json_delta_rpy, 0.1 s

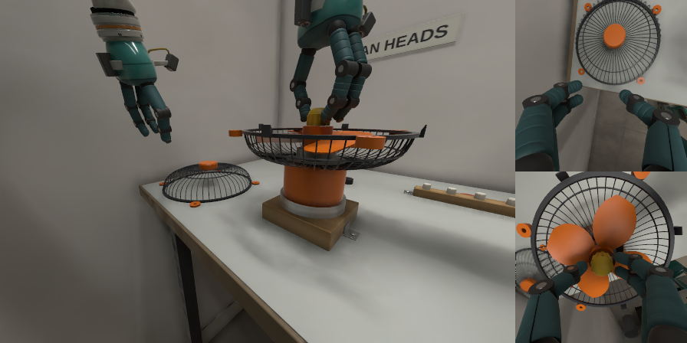R 476 7 181, 2 -1 -100, -76 -65 -1, 38, tips 0 -28 145, 12 27 147, -12 27 147. L 485 318 147, 31 6 -95, -38 -90 -18, 53, tips 0 35 145, 12 -35 147, -12 -34 146. Base. Head 15 16. Camera 189 24 163, 93 25 -27, 26 -97 0

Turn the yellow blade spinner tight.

{"right": {"grip": 0.22}}
